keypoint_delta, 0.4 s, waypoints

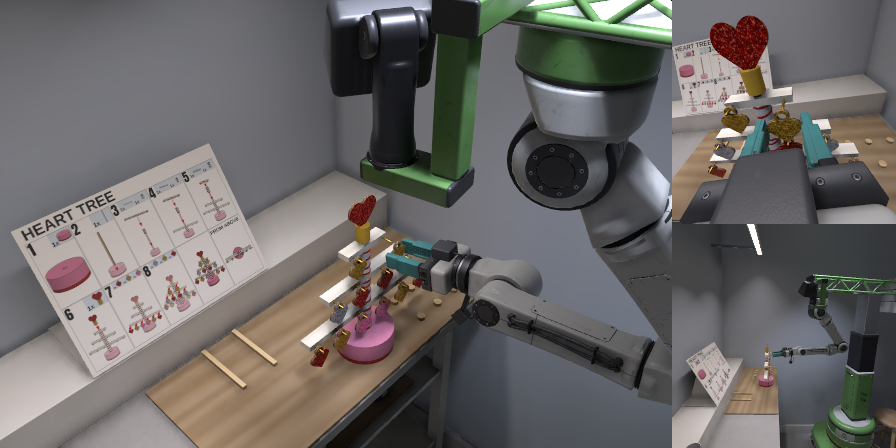R 90 710 895, -78 14 61, 62 0 78, 43. Base. Camera 962, -3 58 81, 100 4 0

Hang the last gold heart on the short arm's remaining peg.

R496499504503502504495502495
